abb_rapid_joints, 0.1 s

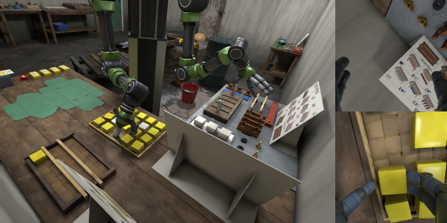R joints -28 4 97 -37 -87 -113, 494 -72 50, 0 0 -100, -75 67 0, 50, tips 0 -34 145, 12 33 147, -12 33 147. L joints 36 1 134 -32 -110 -43, 416 548 287, 61 56 -56, -77 25 -59, 126, tips 0 75 145, 12 -74 147, -12 -74 147. Torso joints 650. Base. Camera 1061 21 622, -80 12 -58, 7 99 11
T_ROB_R: MoveAbsJ [-28.5,4.4,97.4,-37.3,-86.7,-112.5], vmax, fine, tool0;
T_ROB_R: g_MoveTo 50.2;
T_ROB_R: Set_thumb [0.0,-34.2,145.1];
T_ROB_R: Set_index [11.5,33.2,146.6];
T_ROB_R: Set_middle [-11.5,33.0,146.6];
T_ROB_L: MoveAbsJ [36.1,1.0,134.4,-31.7,-110.2,-42.6], vmax, fine, tool0;
T_ROB_L: g_MoveTo 126.1;
T_ROB_L: Set_thumb [0.0,75.2,145.4];
T_ROB_L: Set_index [11.5,-74.0,146.5];
T_ROB_L: Set_middle [-11.5,-74.0,146.6];
Set_torso [649.8];
Set_base [0.0,0.0,0.0];

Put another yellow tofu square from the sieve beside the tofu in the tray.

T_ROB_R: MoveAbsJ [-28.2,4.4,96.8,-37.2,-86.0,-112.3], vmax, fine, tool0;
T_ROB_R: g_MoveTo 50.5;
T_ROB_R: Set_thumb [0.0,-34.5,145.1];
T_ROB_R: Set_middle [-11.5,33.3,146.7];
T_ROB_L: Set_index [11.5,-74.1,146.5];
T_ROB_L: Set_middle [-11.5,-74.1,146.5];
Set_base [-0.1,-0.1,0.0];
